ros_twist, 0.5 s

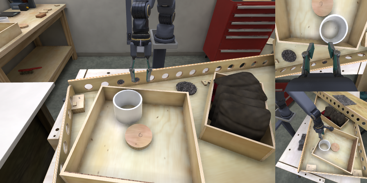R 602 -167 188, 25 0 -97, 0 -100 0, 44. Camera 1089 -187 544, -75 1 -66, 2 100 0

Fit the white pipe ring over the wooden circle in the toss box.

twist: {linear: {x: 0.034, y: 0.003, z: -0.039}, angular: {x: 0.00, y: -0.06, z: 0.00}}
gripper: {position: 0.045}
